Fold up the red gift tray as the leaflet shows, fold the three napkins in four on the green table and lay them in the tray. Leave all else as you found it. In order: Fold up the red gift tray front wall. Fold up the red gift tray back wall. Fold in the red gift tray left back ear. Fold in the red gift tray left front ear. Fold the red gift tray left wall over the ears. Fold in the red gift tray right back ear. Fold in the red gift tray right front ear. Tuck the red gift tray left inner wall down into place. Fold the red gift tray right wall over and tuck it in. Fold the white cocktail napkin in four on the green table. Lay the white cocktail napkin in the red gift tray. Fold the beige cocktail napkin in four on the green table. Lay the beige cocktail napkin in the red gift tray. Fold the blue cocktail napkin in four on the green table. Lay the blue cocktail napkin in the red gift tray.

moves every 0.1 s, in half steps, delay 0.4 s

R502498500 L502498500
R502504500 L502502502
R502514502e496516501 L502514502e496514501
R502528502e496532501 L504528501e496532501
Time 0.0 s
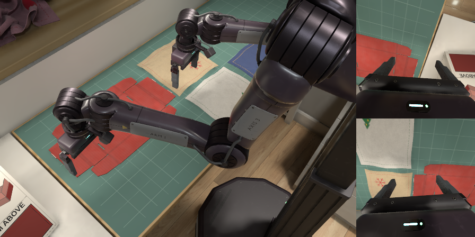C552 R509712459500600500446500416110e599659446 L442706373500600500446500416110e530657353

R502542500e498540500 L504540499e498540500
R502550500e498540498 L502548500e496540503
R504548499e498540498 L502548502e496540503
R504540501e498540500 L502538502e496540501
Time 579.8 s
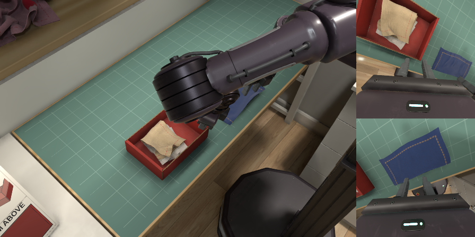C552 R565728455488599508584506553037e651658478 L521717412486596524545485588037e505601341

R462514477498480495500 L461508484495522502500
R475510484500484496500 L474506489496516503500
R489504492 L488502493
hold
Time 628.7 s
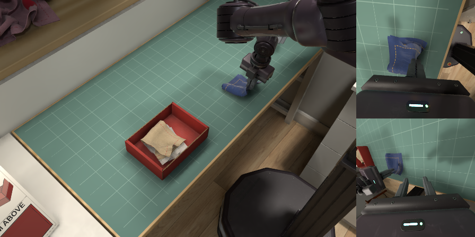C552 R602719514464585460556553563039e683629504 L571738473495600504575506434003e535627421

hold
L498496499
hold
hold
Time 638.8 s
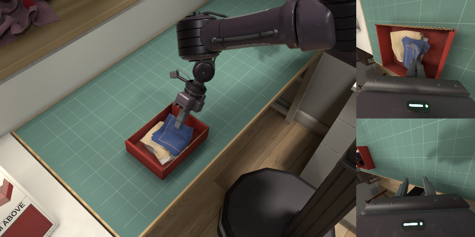C552 R602719514464585460556553563039e683629504 L503734420465585460556553564003e512622397

hold
L501498498
hold
L502502501501500498500
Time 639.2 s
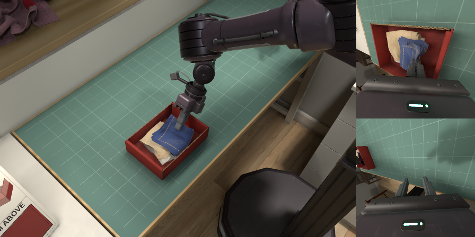C552 R602719514464585460556553563039e683629504 L504736420466586461557552564003e513623398

L504506502504500497500
L505508503505500496500
L506506501506500494510
L504504500508500493500
L502500501511500492515
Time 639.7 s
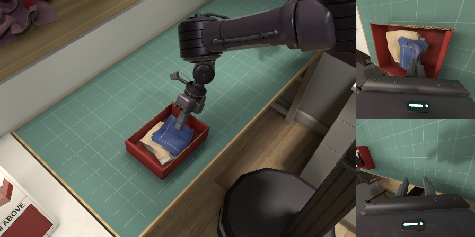C552 R602719514464585460556553563039e683629504 L504736421466586462557551564003e513623398

L500500500508500493500
L501500498505500496500
L503498499504500497500
L501496498504500497500
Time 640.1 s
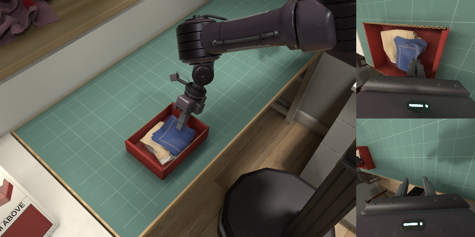C552 R602719514464585460556553563039e683629504 L505738422470589466559546566003e512623395

L501496498504500497500
L501496498505500496500
L502496501505500496500
L505494503507500495500
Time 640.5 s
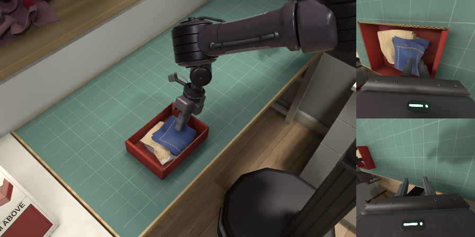C552 R602719514464585460556553563039e683629504 L505738422473592470561540568018e510621392

L508488506509500491500
L508484506510500490500
L507482504509500491500
L507478504509500491500
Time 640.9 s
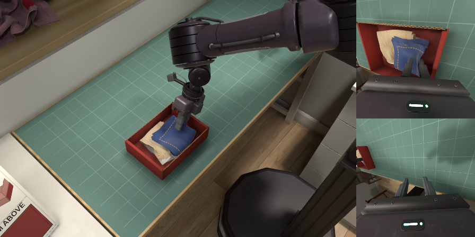C552 R602719514464585460556553563039e683629504 L505737422476593473562537569018e509620390

L507472504509500491500
L506470501508500493503
L505468498507500495500
L505466498507500495508e487474477
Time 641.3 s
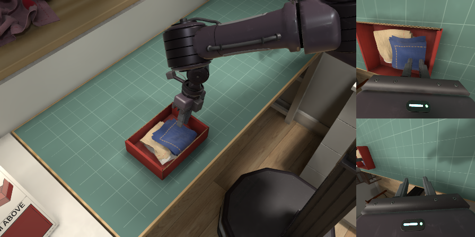C552 R602719514464585460556553563039e683629504 L507734424483596480564526572018e505616383

L506466492509500496500
L509464484513500498517
L511464476513500500500
L512464470515500501505
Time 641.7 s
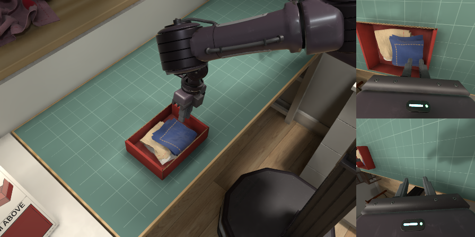C552 R602719514464585460556553563039e683629504 L508727425488598486565519573018e502611377

L511472472512500502500
L508480477510500503500
L505488487
hold
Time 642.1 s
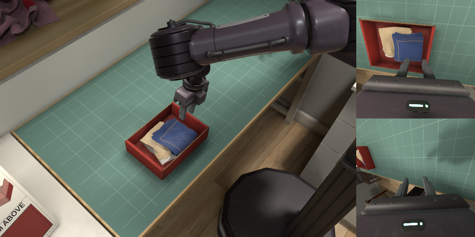C552 R602719514464585460556553563039e683629504 L510720422489599494566512574035e500607368

hold
hold
hold
hold
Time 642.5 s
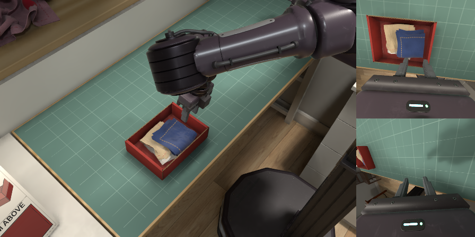C552 R602719514464585460556553563039e683629504 L512715418487599502566507575040e501604358

L500500496
hold
hold
hold
R506494494503500499505 L502494488503500499504
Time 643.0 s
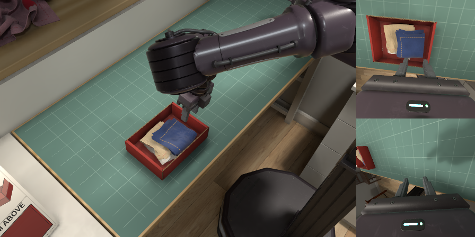C552 R602719514464585460556553563039e683629504 L512715418487599501566507575040e501604358

R508488489504500500513 L504486475505502498512
R512480482507500499500 L506480463507502499500
R516474479509500500521 L507476454509500500520
R517474477509500500500 L506472451509500500500
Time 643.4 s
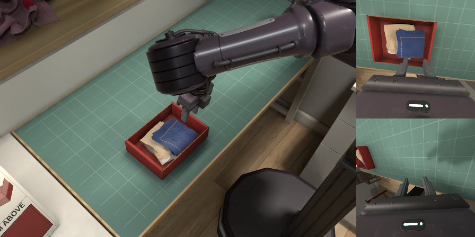C552 R602719514464585461556553563039e683629505 L512715417487599502566507575040e501604358

R517474477508500498520 L506472451509502500516
R516474479508500498500 L508474452510502498500
R515474481509500500508 L508474452510502498508
R518474480509500500500 L506472451507502499500
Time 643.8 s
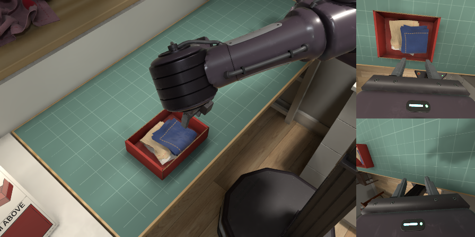C552 R606714510465587466556549567060e691623504 L513710408488599508566502575060e504599341

R518476480510502498504 L507474454507500499504
R514480483507502499500 L506478464507500499500
R509486487504500500500e509478500 L505484473505500498500
R506492494 L501492485503500499500
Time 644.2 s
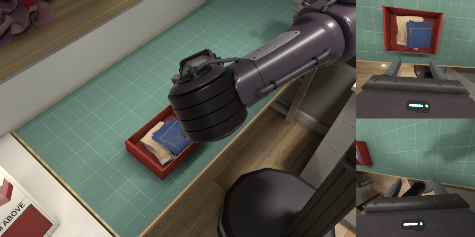C552 R609708506466590472557543570076e697613504 L514704397489598515567497574076e514593324

hold
hold
hold
hold
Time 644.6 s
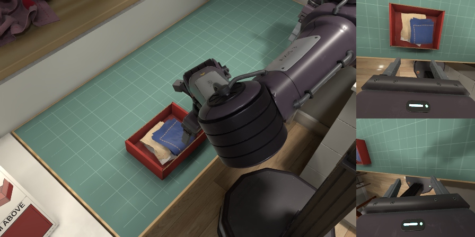C552 R611705503466591476558540571080e699608505 L515700391489598519567493574080e521589316

hold
hold
L503500499
R503500499
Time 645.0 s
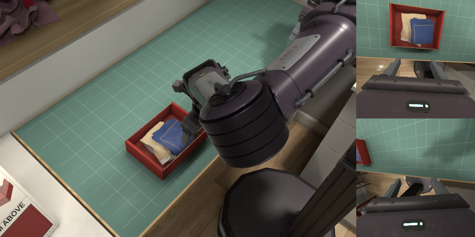C552 R611705503466591476558540571080e699607505 L515700391489598519567493574080e521589315

L503498499
hold
hold
hold
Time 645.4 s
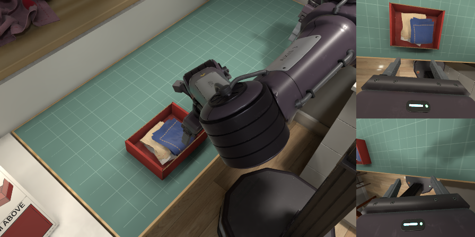C552 R611705503466591476558540571080e699607505 L515700391489598519567493574080e521589315

hold
R503498499
hold
hold
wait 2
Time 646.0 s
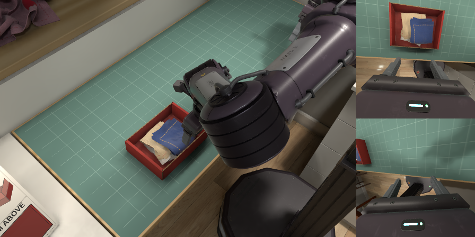C552 R611705503466591476558540571080e699607505 L515700391489598519567493574080e521589315

hold
hold
hold
hold
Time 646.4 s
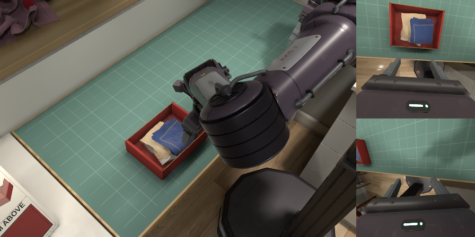C552 R611705503466591476558540571080e699607505 L515700391489598519567493574080e521589315

hold
hold
hold
hold
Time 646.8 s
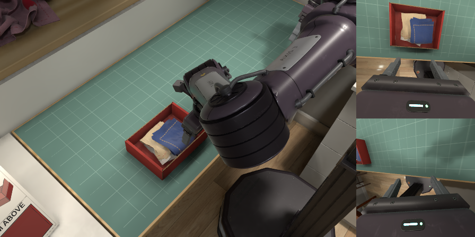C552 R611705503466591476558540571080e699607505 L515700391489598519567493574080e521589315

done
